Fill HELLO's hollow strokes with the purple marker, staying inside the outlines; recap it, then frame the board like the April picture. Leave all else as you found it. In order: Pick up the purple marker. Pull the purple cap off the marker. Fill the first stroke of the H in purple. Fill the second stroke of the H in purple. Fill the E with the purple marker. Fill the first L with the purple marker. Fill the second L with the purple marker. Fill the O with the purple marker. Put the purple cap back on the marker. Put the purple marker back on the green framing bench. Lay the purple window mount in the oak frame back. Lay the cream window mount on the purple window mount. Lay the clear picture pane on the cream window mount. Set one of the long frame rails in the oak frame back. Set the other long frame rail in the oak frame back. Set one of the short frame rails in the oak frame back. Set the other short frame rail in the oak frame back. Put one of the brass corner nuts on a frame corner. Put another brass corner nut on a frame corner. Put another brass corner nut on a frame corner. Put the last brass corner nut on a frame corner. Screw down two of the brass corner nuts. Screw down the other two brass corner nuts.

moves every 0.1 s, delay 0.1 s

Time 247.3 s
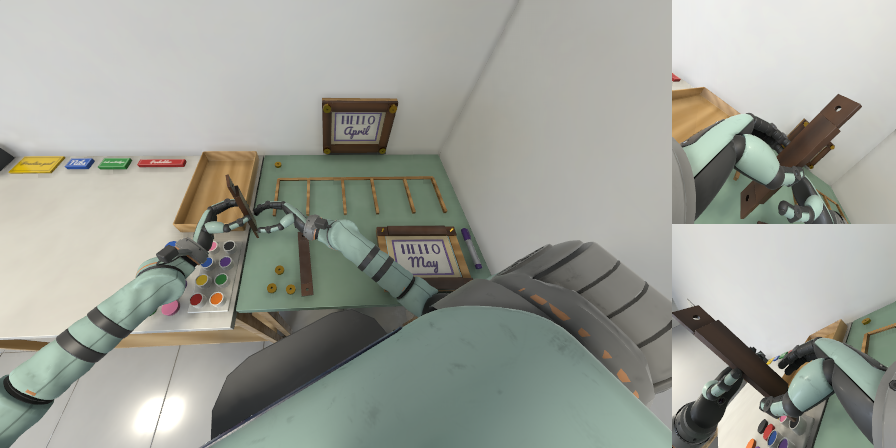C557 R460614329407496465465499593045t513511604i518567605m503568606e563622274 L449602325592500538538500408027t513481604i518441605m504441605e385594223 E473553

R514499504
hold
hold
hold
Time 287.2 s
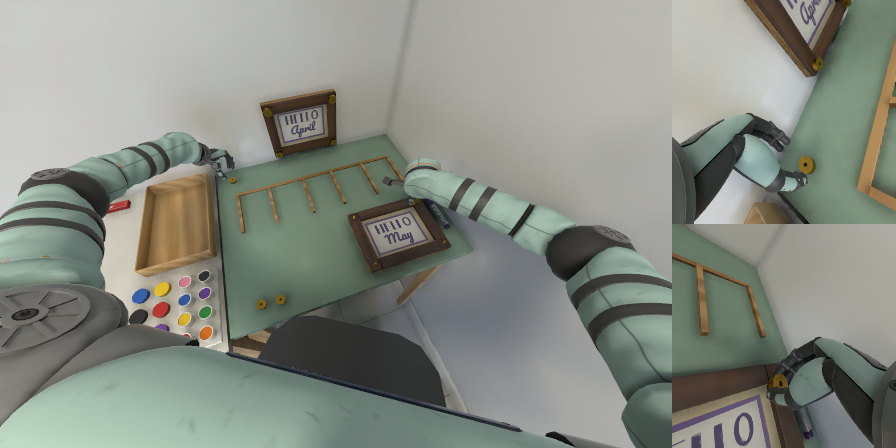C557 R559636362499600499560501580018t512524605i518553605m503556605e591577284 L401638395500600500485500401042t513488604i518433606m503433605e393565304 E512553

R515507507501506499500
R509504503501504500500
R505501501t501511497
hold
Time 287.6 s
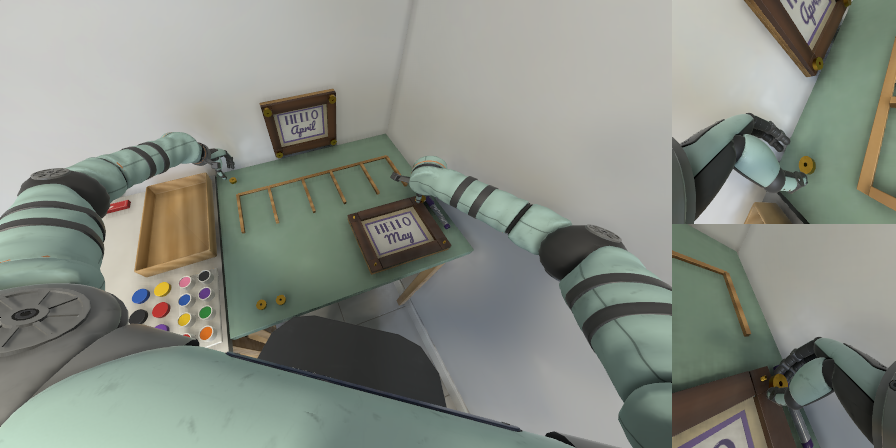C557 R564639365500600500565500576018t512524605i518553605m503556605e589578285 L401638395500600500485500401042t513488604i518433606m503433605e393565304 E512553

hold
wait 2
R496499504
R492500509
R494500507
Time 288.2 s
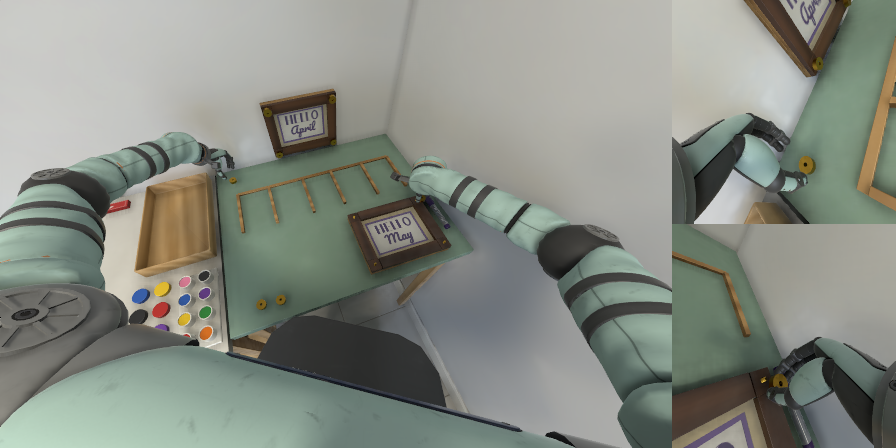C557 R563639366500600500565500576018t512524605i518553605m503556605e586578286 L401638395500600500485500401042t513488604i518433606m503433605e393565304 E512553

R498501502
R500501499
R501501498
R501502498
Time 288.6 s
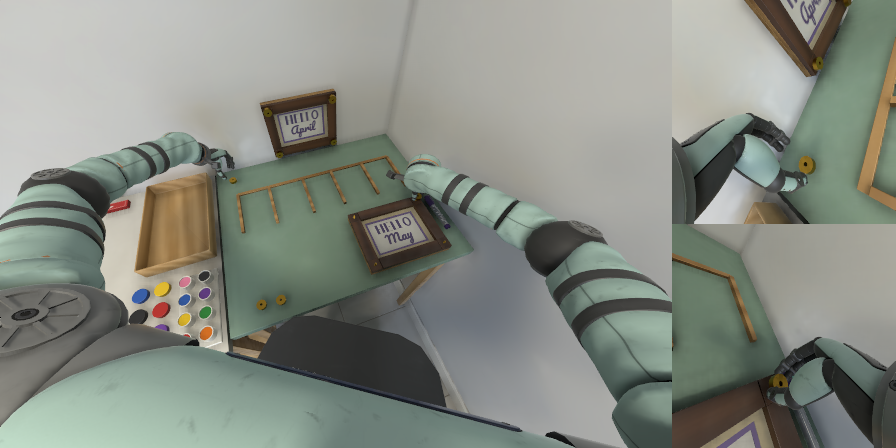C557 R562640368500600500565500576018t512524605i518553605m503556605e585578287 L402638395500600500485500401042t513488604i518433606m503433605e393565304 E512553

R501502498
R501501499
hold
hold
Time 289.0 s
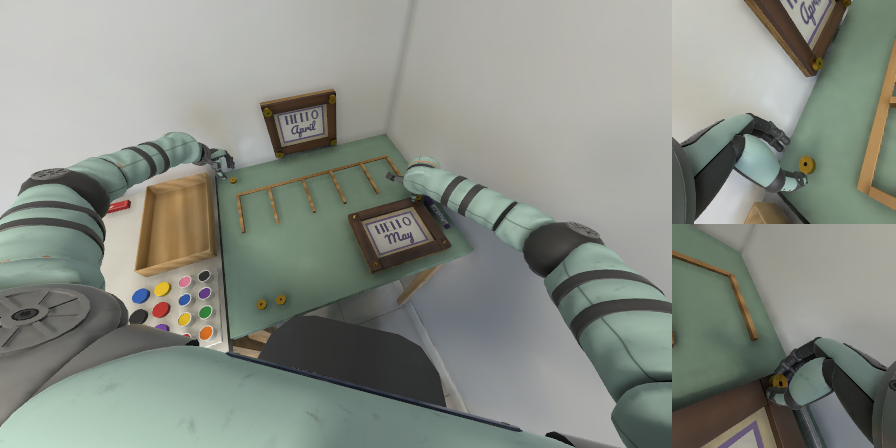C557 R562641368500600500565500576018t513524604i518553605m503555605e584578287 L402638395500600500485500401042t513488604i518433606m503433605e393565304 E512553

Rt501508497i500497499m500497499
Rt500503500i500499500m500499500
Rt500499500i500501500m500501500
Rt500499500m500502500
Rt500499500i500502500m500502500
Rt500498500i500503500m500503500
Rt500494500i500506500m500506500
Rt500490499i500509500m500508500
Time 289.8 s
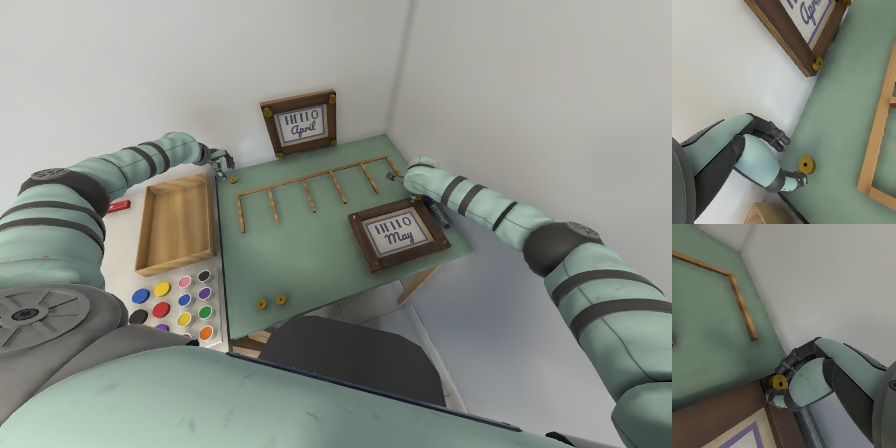C557 R562641368500600500565500576026t512520605i518557605m503559605e584578287 L401638395500600500485500401042t513488604i518433606m503433605e393565304 E512553

Rt500492499i500508500
Rt500496500
hold
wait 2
R500495499
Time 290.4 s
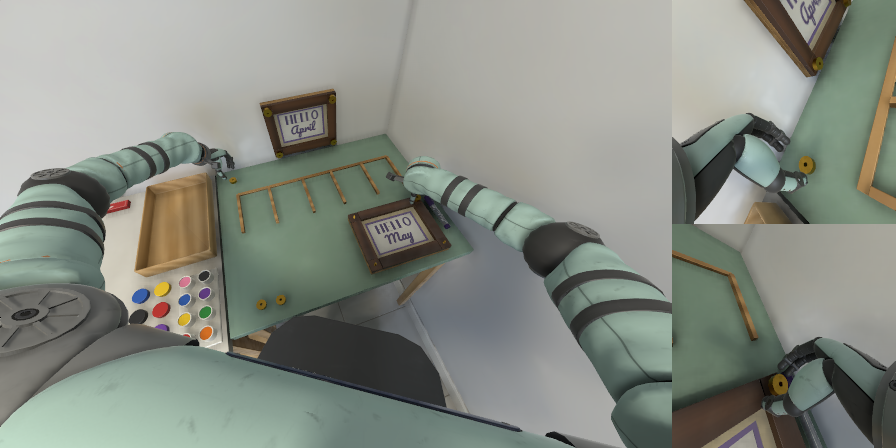C557 R562641368500600500565500576040t512513605i518565605m503566605e584578287 L401638395500600500485500401042t513488604i518433606m503433605e393565304 E512553

R500492499
R501487498
R498485496500499500500
R484490485500492500500e508497498
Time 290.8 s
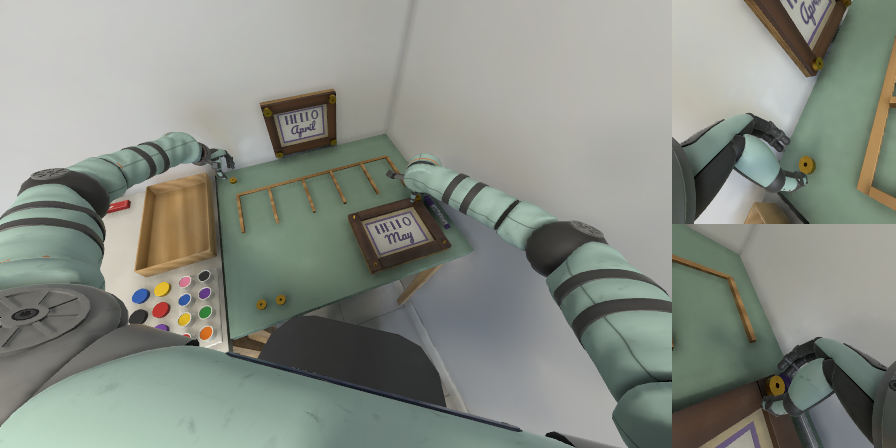C557 R561637367500600500565500576040t512513605i518565605m503566605e586577286 L401638395500600500485500401042t513488604i518433606m503433605e393565304 E512553

R467496473500485500500e511501495
R461498467500483500500
R459499466499482500500
R459500466499482500500
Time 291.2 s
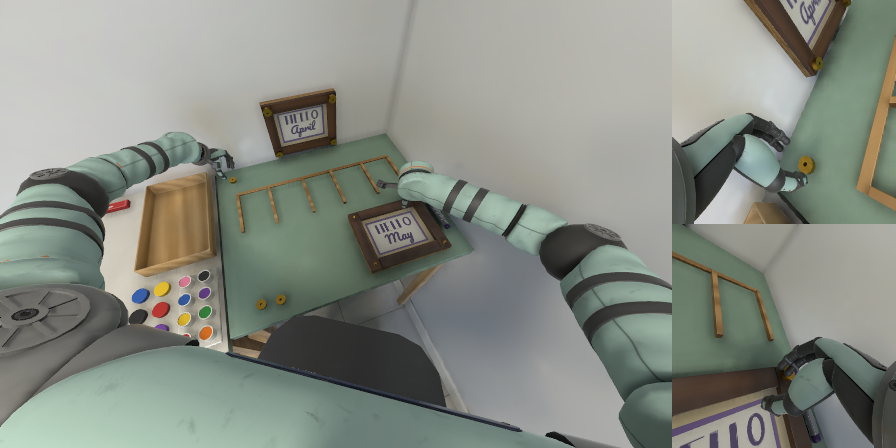C557 R545636355501600500544499590040t512513605i518565605m503566605e590578284 L401637395500600500485500401042t513488604i518433606m503433605e393565304 E512553

R459500466499482501500
R459499466500481501500e497504499
R459499466500481500500
R459499467499482500500
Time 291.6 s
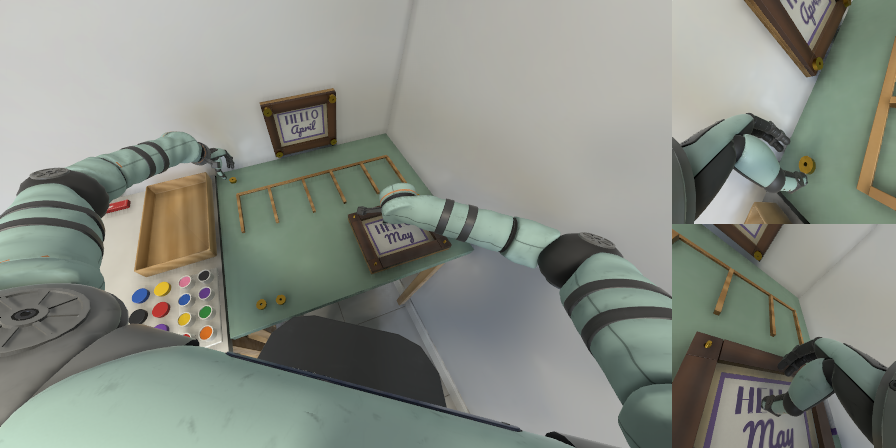C557 R527636341501600501518499598040t512513605i518565605m503566605e589581283 L401638395500600500485500401042t513488604i518433606m503433605e393565304 E512553

R459500467499482501500
R459499467500482501500
R460499467500482500500e485503505
R460499467499482500500e483501506
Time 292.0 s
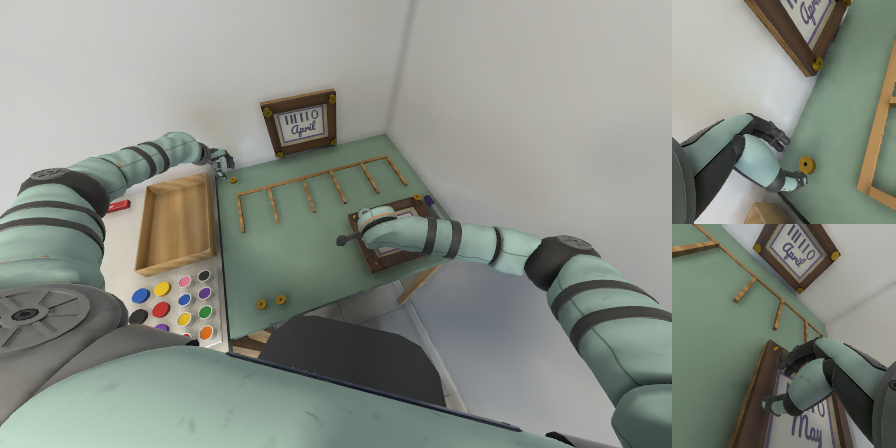C557 R511636328500600501494499600040t512513605i518565605m503566605e583584284 L402638395500600500485500401042t513488604i518433606m503433605e393565304 E512553

R460498467499482500500e481503506
R460499467500482501500e479504505
R460499467500482501500
R460498467500481500500
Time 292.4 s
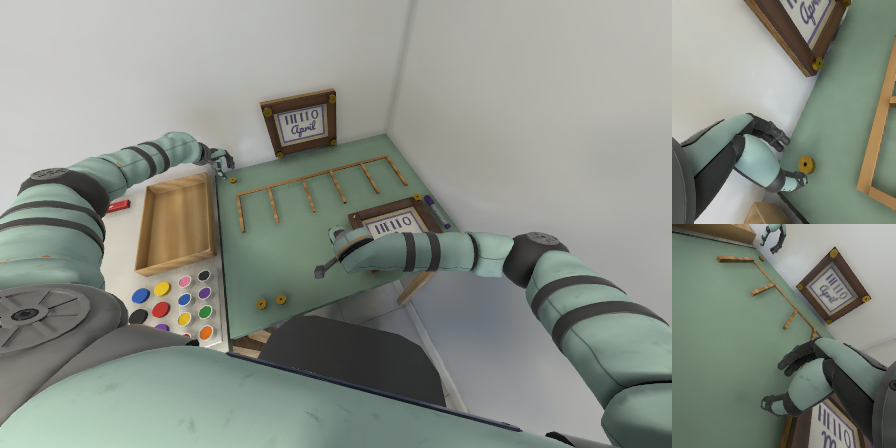C557 R493637314500600500467500594040t512513605i518565605m503566605e574586286 L402638395500600500485500401042t513488604i518433606m503433605e393565304 E512553

R460499467500482500500
R460499467499482501500
R460498467499482501500e469498504
R460499467500482500500e467497504
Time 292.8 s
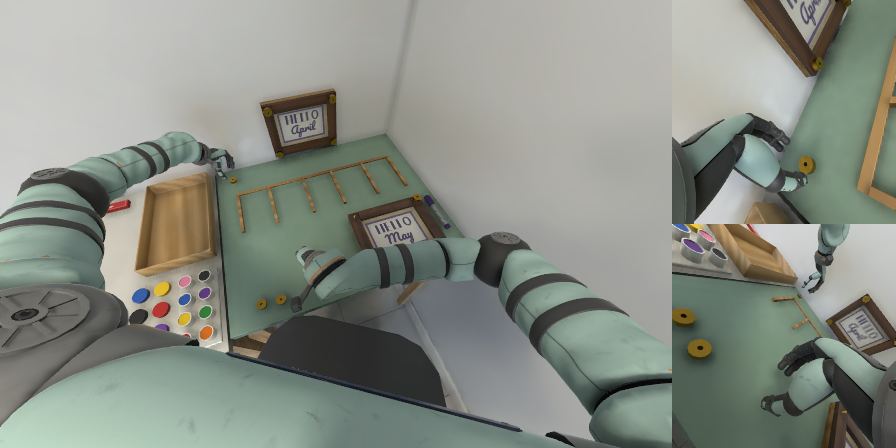C557 R472637298500600500439500579040t512513605i518565605m503566605e561586288 L402638395500600500485500401042t513488604i518433606m503433605e394565304 E512553

R462500469500483500500e468498501
R474508478500488501500
R487516488500493501500
R494514493
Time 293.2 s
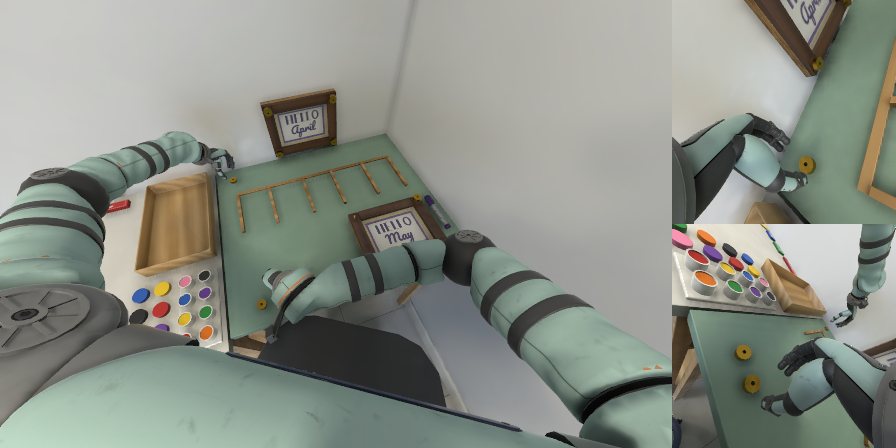C557 R461640289500600500426500567040t512513605i518565605m503566605e551588287 L402638395500600500485500401042t513488604i518433606m503433605e394565304 E512553

R498508496500498500500
R500503498500499500500
R500500499
hold
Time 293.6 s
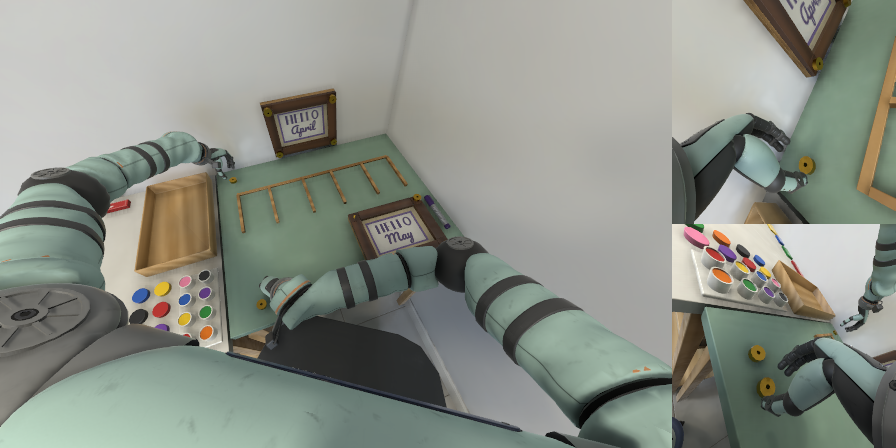C557 R459644288500600500424500565040t512513605i518565605m503566605e550589286 L402638395500600500485500401042t513488604i518433606m503433605e394565304 E512553

hold
hold
R501505498
R501510497e501510493
R501511498e502514490
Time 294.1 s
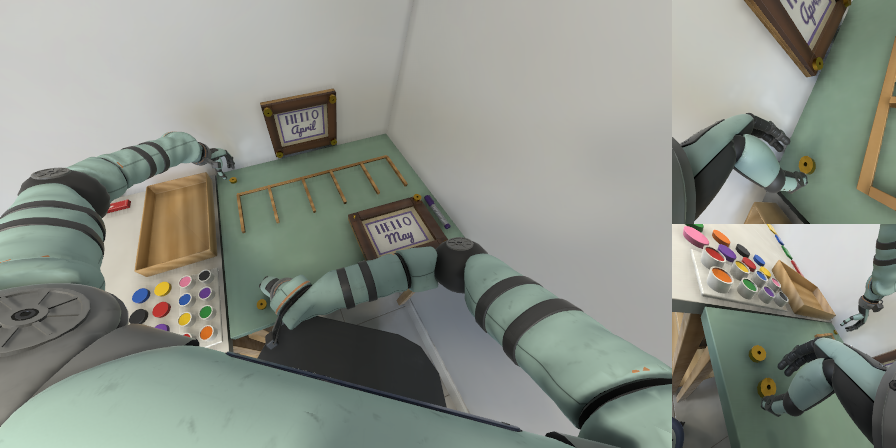C557 R459646288500600500424500565040t512513605i518565605m503566605e550591284 L402638395500600500485500401042t513488604i518433606m503433605e394565304 E512553

R501509499e502512491
R501505499
hold
hold
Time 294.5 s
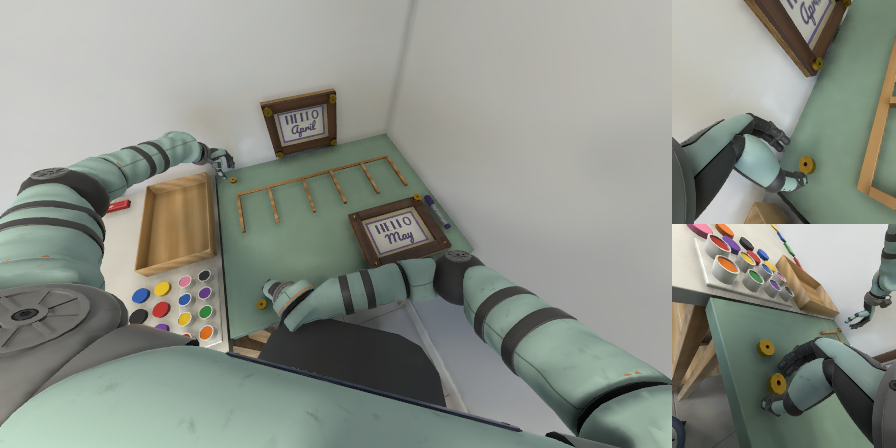C557 R459649288500600500424500565040t512513605i518565605m503566605e551594282 L402638395500600500485500401042t513488604i518433606m503433605e394565304 E512553

hold
Rt500507500i500495501m500495501
Rt500513500i500489501m500489501
Ri500488500m500488500
Rt501505499i500497499m500498499
Rt501508498i500496499m500498499
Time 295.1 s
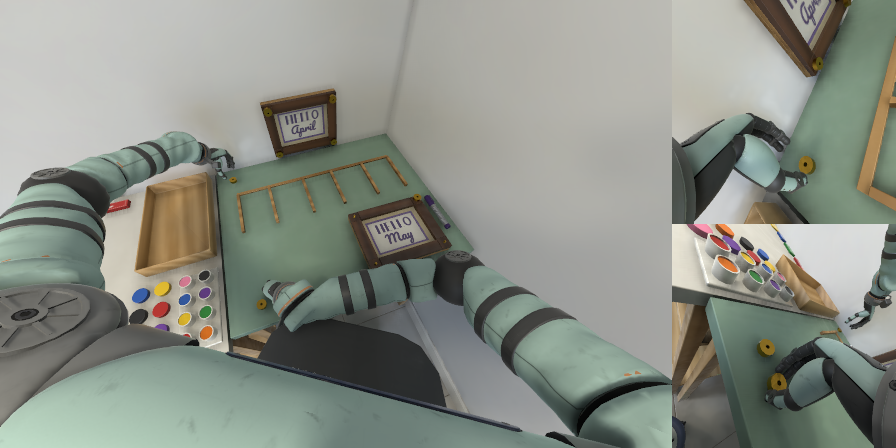C557 R459649288500600500424500565021t512523605i518555606m503556606e550594282 L402638395500600500485500401042t513488604i518433606m503433605e394565304 E512553

Rt501512497i499494498m501497499
hold
Ri499493498m500496499
Rm500495498
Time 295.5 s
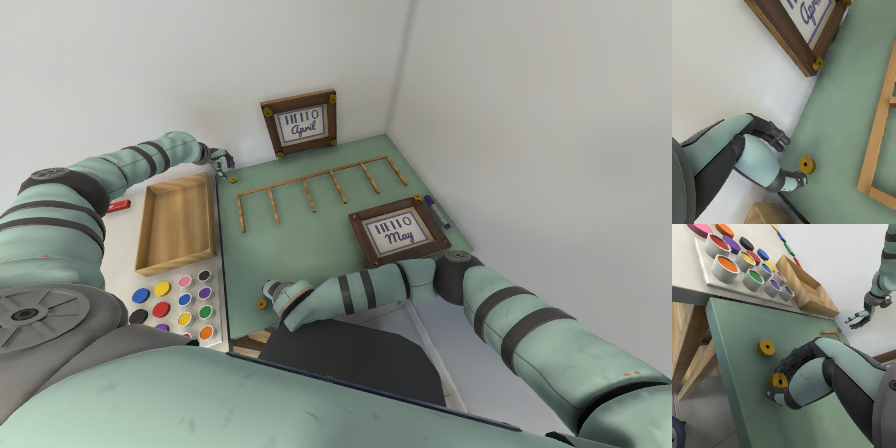C557 R459649288500600500424500565019t513525604i517555605m504557606e551594282 L402638395500600500485500401042t513488604i518433606m503433605e394565304 E512553

Ri500493498
hold
hold
R501482499
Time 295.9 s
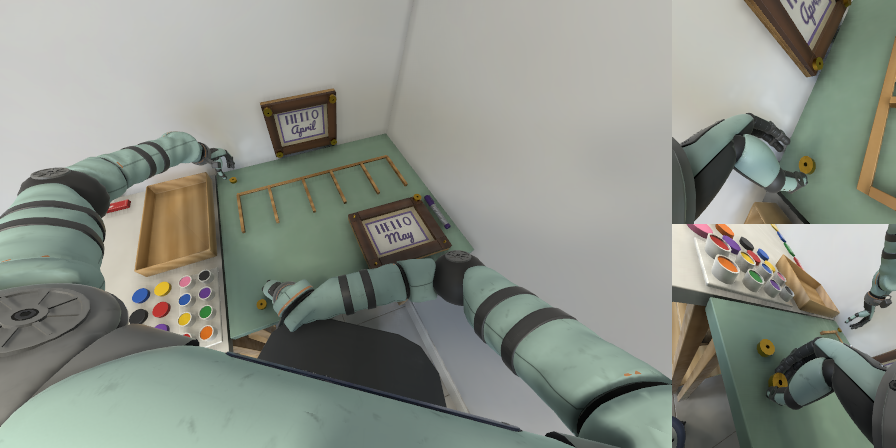C557 R459649288500600500424500565018t513525604i518555605m503556605e551594282 L402638395500600500485500401042t513488604i518433606m503433605e394565304 E512553

R501466499
R501461499
R501462499
R500462499e498484511
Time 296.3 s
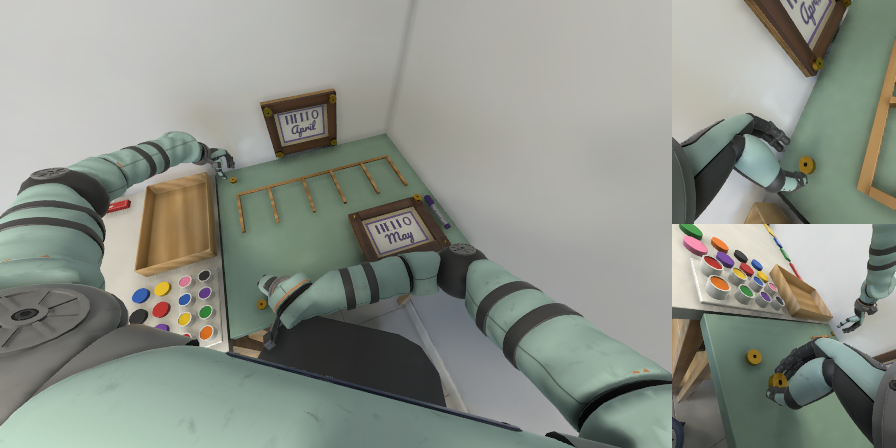C557 R459636288500600500424500565018t513525604i518555605m503556605e551590285 L402638395500600500485500401042t513488604i518433606m503433605e394565304 E512553

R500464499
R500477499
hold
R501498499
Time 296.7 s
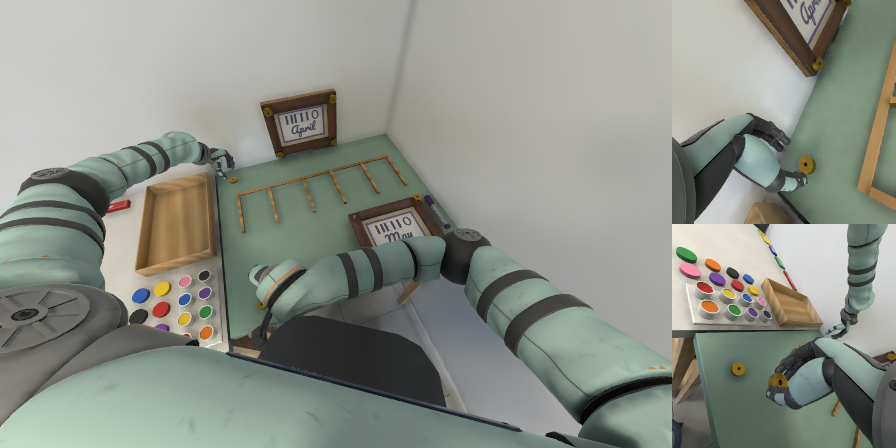C557 R459624288500600500424500565018t513525604i518555605m503556605e550585288 L402638395500600500485500401042t513488604i518433606m503433605e394565304 E512553

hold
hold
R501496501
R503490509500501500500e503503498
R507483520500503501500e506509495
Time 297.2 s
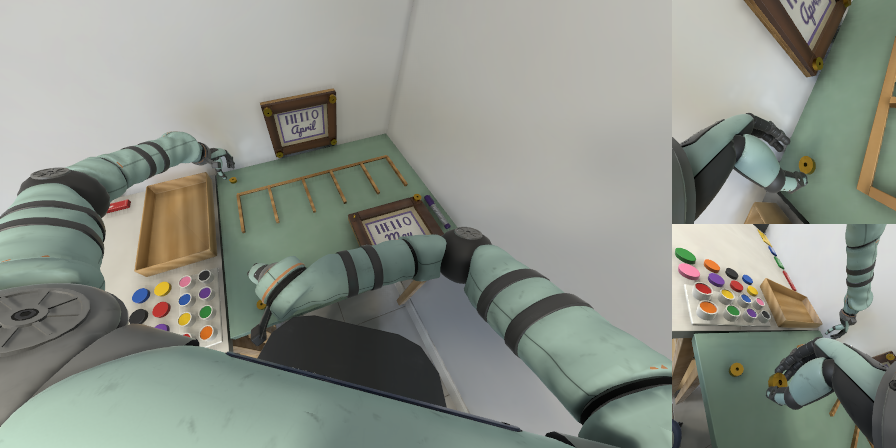C557 R460622290500600500424500566010t513530603i518551604m503554604e551586288 L402638395500600500485500401042t513488604i518433606m503433605e394565304 E512553

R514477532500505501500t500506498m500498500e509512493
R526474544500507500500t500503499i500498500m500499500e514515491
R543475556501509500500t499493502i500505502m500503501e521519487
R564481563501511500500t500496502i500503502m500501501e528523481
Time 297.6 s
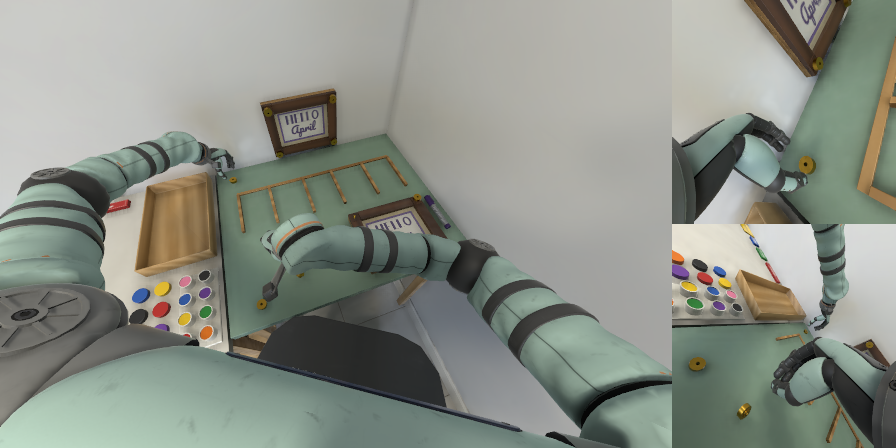C557 R471612309499600500431500573004t513534602i518549604m504552604e558592284 L402638395500600500485500401042t513488604i518433606m503433605e394565304 E512553

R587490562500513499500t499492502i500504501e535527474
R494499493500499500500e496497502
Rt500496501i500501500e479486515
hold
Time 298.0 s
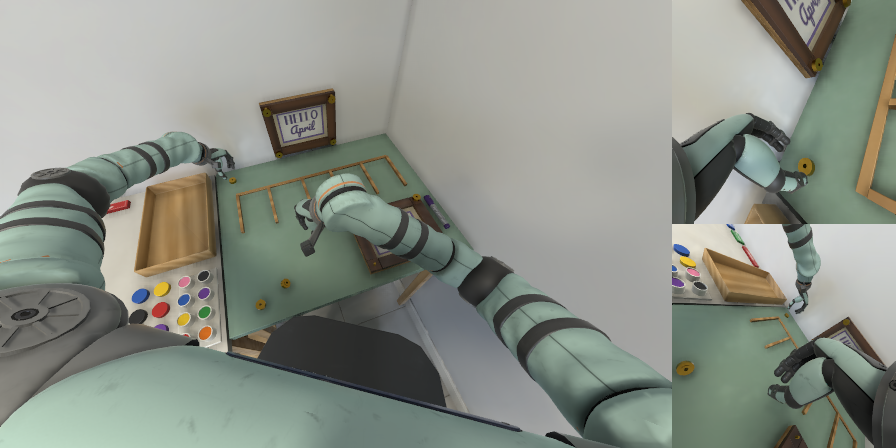C557 R477611315499600499434500575014t512527604i518553605m504553605e559594282 L401637395500600500485500401042t513488604i518433606m503433605e393565304 E512553

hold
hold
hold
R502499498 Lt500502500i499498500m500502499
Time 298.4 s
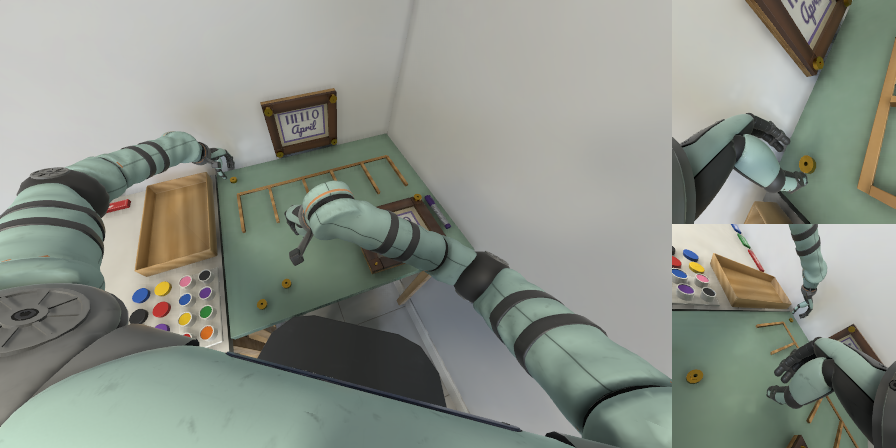C557 R477610315499600499434500575015t513526605i518553605m504553605e560594282 L402637395500600500485500401042t513488604i518433606m503434605e393565304 E512553

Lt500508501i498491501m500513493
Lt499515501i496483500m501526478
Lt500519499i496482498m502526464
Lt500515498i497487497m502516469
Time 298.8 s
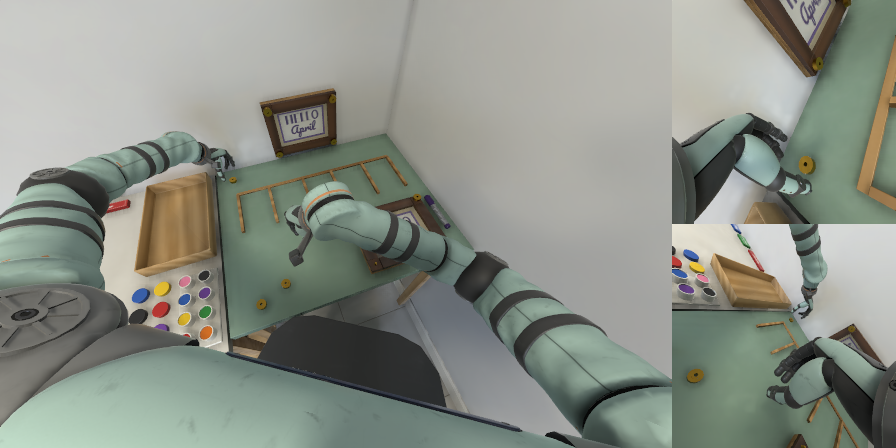C557 R477611314499600499434500575015t513526605i518553605m504553605e560594282 L402638395500600500485500401052t512502605i515417606m504459583e394565304 E512553

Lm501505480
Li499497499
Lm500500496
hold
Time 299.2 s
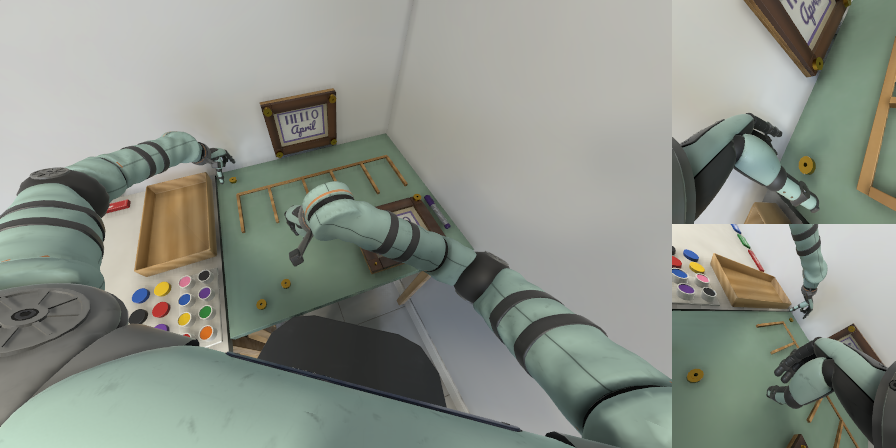C557 R477611314499600499434500575015t513526605i518553605m504553605e560594282 L402638395500600500485500401061t513510603i513411604m505463563e393565304 E512553

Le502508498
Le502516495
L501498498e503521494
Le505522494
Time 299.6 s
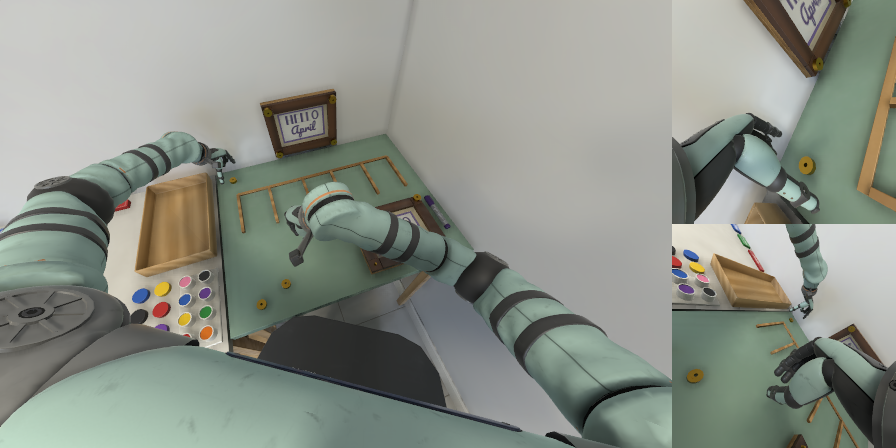C557 R477611314499600499434500575015t513526605i518553605m504553605e560594282 L402638395500600500485500401061t513510603i513411604m505463563e394570302 E512553

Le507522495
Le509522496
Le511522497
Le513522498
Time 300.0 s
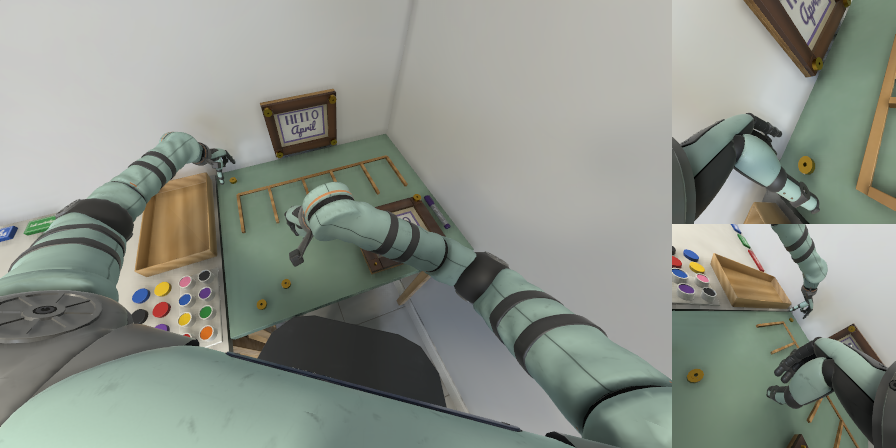C557 R477611315499600499434500575015t513526605i518553605m504553605e560594282 L402638395500600500485500401061t513511603i513411604m505463563e397580300 E512553

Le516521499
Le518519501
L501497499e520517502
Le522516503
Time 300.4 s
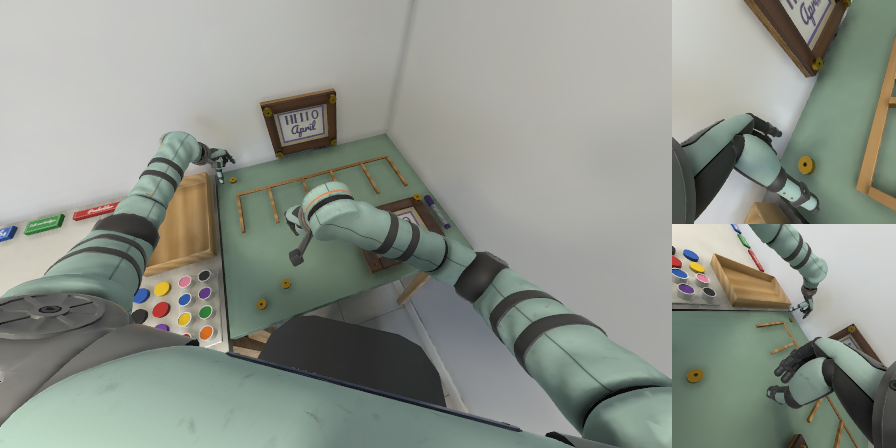C557 R477611314499600499434500575015t513526605i518553605m504553605e560594282 L402638395500600500485500401061t513511603i513411604m505463563e404588299 E512553

Le524513505
R500499500499501501500t500496500i500504500m500504500e501497502 L502495498t500492501i500504501e522511504
R501501502493506504500t500490500i500510500m500510500e505490508 L505488493500501501500t500486501i500509501e511510497
R501503503488510505500t500486500i500514500m500514500e509484512 L509484486500502501500t500485501i500511501e501512489
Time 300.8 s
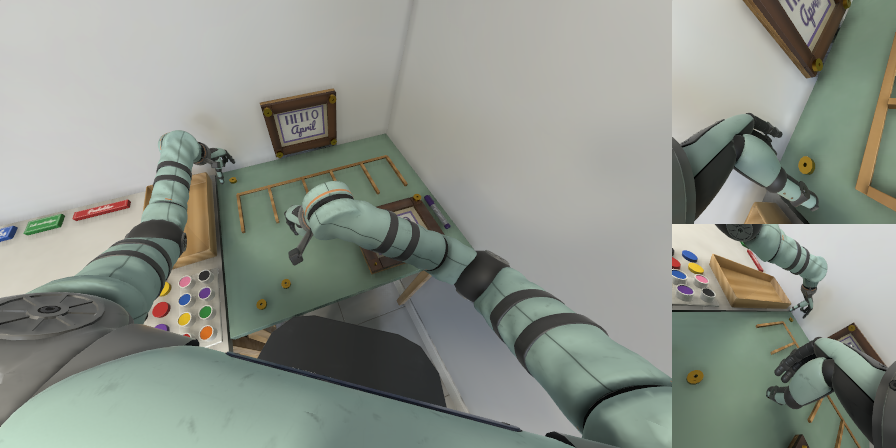C557 R477611315497600495437502578022t513522605i518557605m503557605e561592283 L403636393500600500484500401051t513503604i513416605m505463563e411594299 E512553

R501503503487511506500e507486509 L514489477500503500500t500488500i500513500
R501503504486511507500 L518495470500505500500t500488500i500513500
R501503504486511507500 L520497467500506500500t500493500i500512500
R502503503487511506500 L521499467500506499500t500494500i500505500
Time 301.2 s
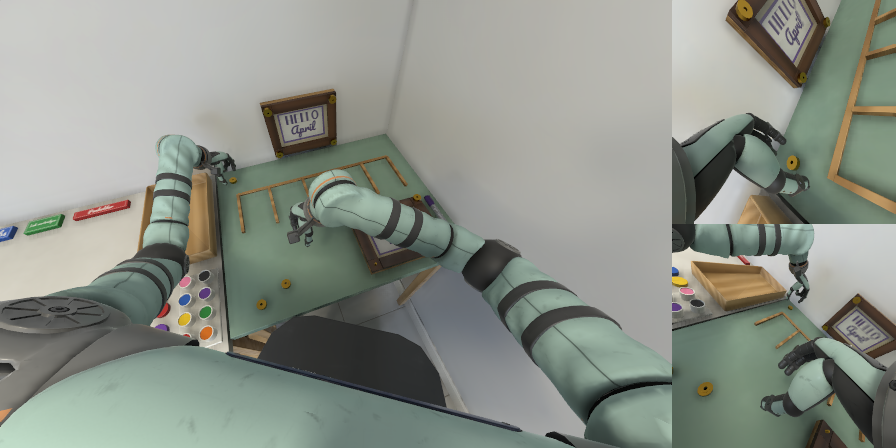C557 R476613317485596475450514586043t513512605i518567605m503567605e563590285 L409633382499600501478500402029t513489605i513432605m505463563e411603288 E512553

R501504503487511506500e502500501 L521499467500505499500t500499500
R501504504486511507500e506494504 L521499467499505499500t500495500i500504500m500500499
R502504504486511507500e505497502 L521499468499506500500t500499500i500502500m500500499
R502504504487511506500 L522498468500506500500t500498500i500504500
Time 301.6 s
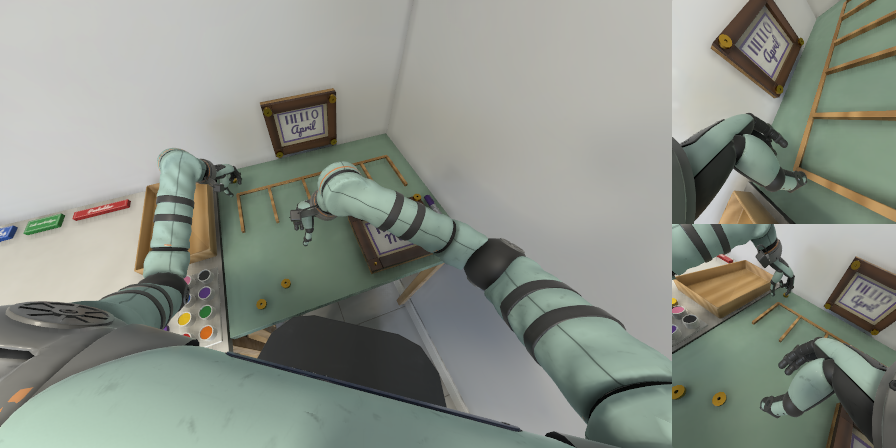C557 R476615318470586459463529588044t513511605i518568605m503568605e565589286 L418633368499600501470500404023t513485605i513436605m505463562e410611276 E512553

R501504503487511506500 L521498468500506499500t500501500i500499500m500500501
R501504503487511506500 L521498467499506499500i500499500m500500501
R502505503487511506500 L521499467499506499500i500499500e504509477
R502505503487511507500 L522499468499506499500
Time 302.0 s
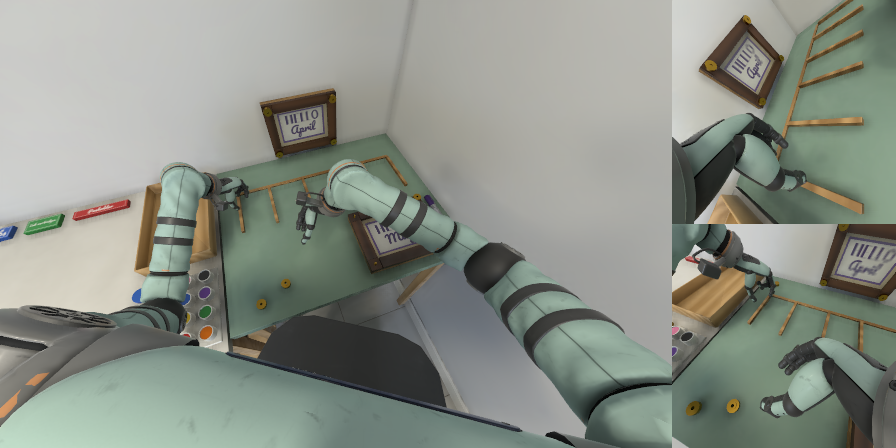C557 R476618320453572448475546586044t513511605i518568605m503568605e565591284 L427633352500600501462501408024t513486605i513435605m505463563e411615265 E512553

R502505503486511507500 L522499468499506500500
R502504503486511506500 L521499468500506500500
R501504503487511506500 L521499467500506499500
R501505502487511506500 L521499467499506499500
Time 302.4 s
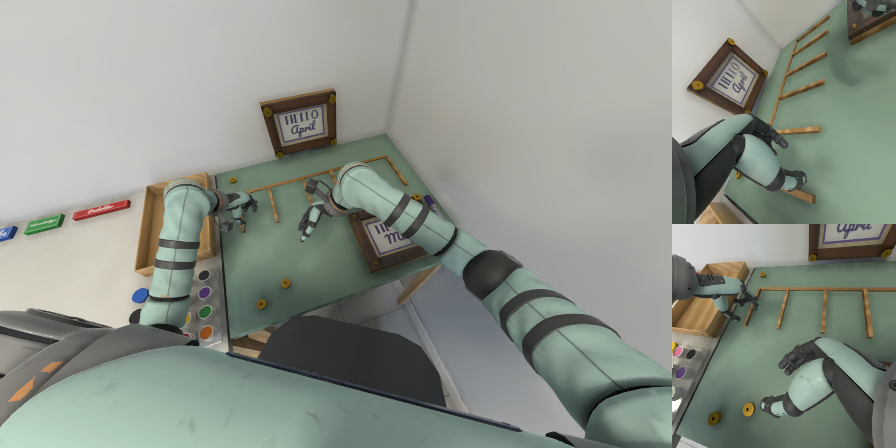C557 R476620322438555444484561577044t513511605i518568605m503568605e565594282 L436633339500600501454501411024t513486605i513435605m505463563e412618254 E512553

R501505502487511506500 L521499468499506499500e506504477
R501505502487511506500 L521499468499505500500
R502505502486511506500 L522499468499505500500
R501505502486511507500 L521499467500506499500
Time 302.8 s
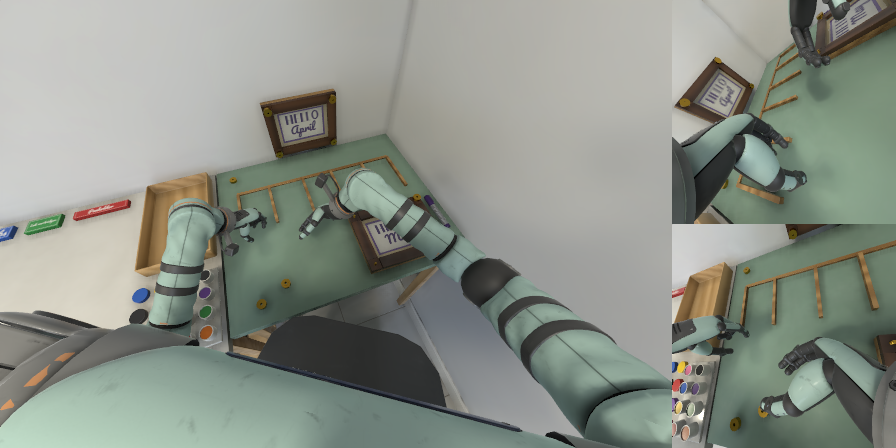C557 R476622323424536446490575565044t513511605i518568605m503568605e565597279 L444633325499600501447500415024t513486605i513435605m505463563e414619243 E512553

R501505502487511506500 L520499467500506499500
R501504501487511506500 L520499468499506500500
R501505501486511506500 L520499468499505500500e509499476
R501505502486511506500 L520499468500505500500e510499474
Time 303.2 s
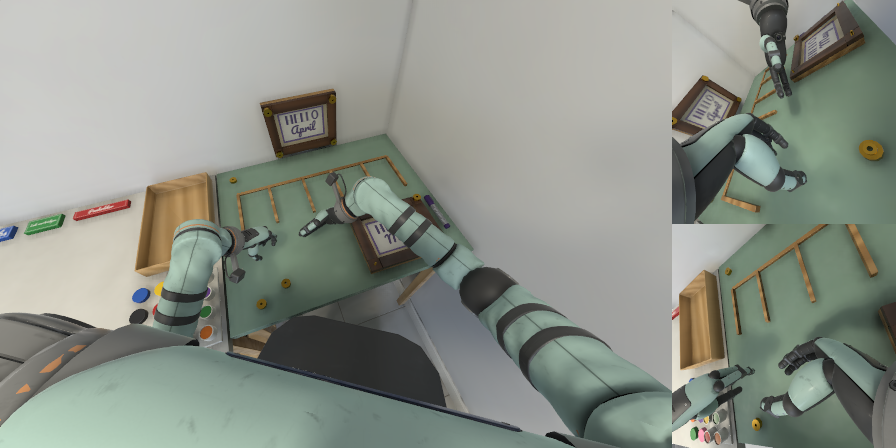C557 R475624325414520453492585551044t513511605i518568605m503568605e564600276 L452633313500600500442500419024t513486605i513435605m505463563e417619232 E512553

R501505502487511506500 L520500468500506500500e513498473
R501504501487511507500 L519503471499505500500e532500470
R501504501487511507500 L514509477499504500500e524496472
R501505501486511506500 L510516484500503500500e498492480
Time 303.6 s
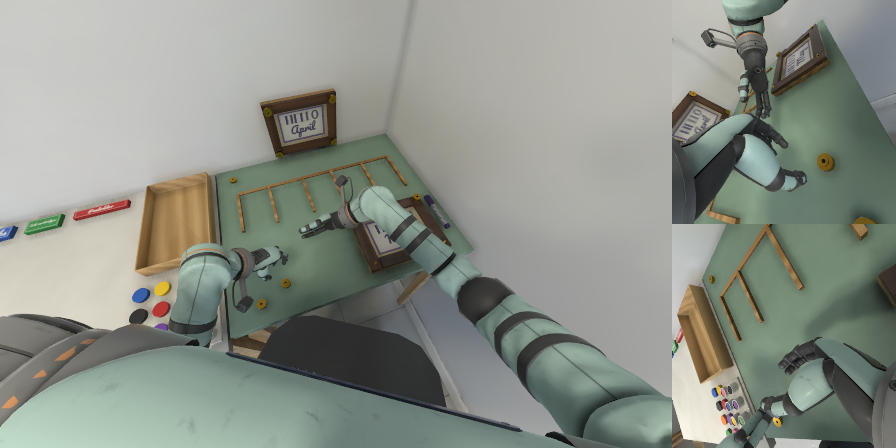C557 R475627327405500468489594532044t513511605i518568605m503568605e563604273 L460637300499600500435500424024t513486605i513435605m505463563e426618219 E512553

R500505501486511506500 L505518492e482493490
R499505501487511506500 L500515497e482495498
R499505501487511506500 L499510499e489497500
R499504501486512506500 L500505500
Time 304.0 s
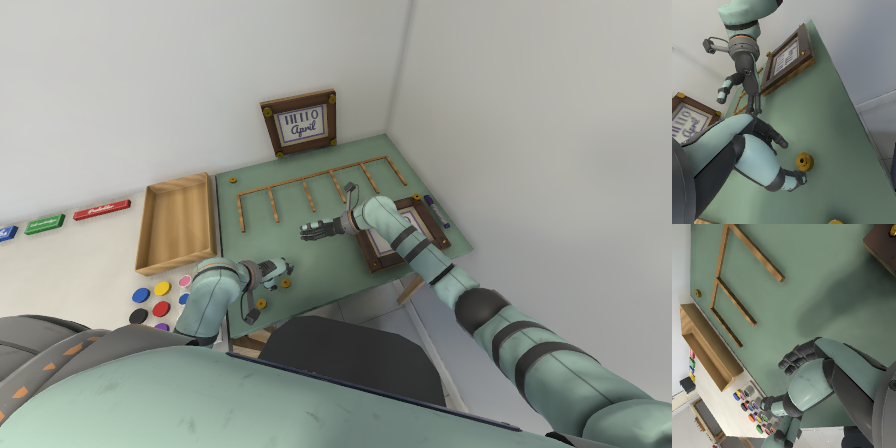C557 R475628328402488483485598516044t513511605i518568605m503568605e563607269 L461642299500600500435500424024t513486605i513435605m505463563e420615216 E512553

R500504500486511506500 L501501499
R501504500487511506500
R500504501487511506500
R499503500488510506500
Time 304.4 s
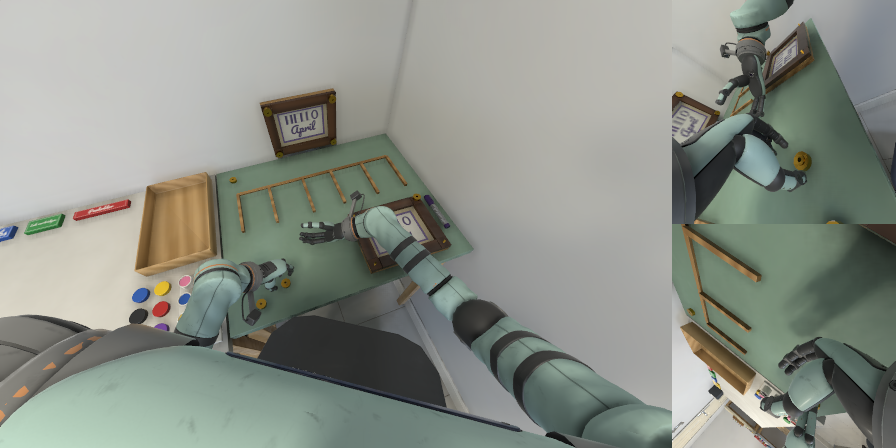C557 R474631329403477504477597498044t513511605i518568605m503568605e561610264 L460643299500600500435500424024t513486605i513435605m505463563e419615216 E512553

hold
R500499499498501501500
hold
hold
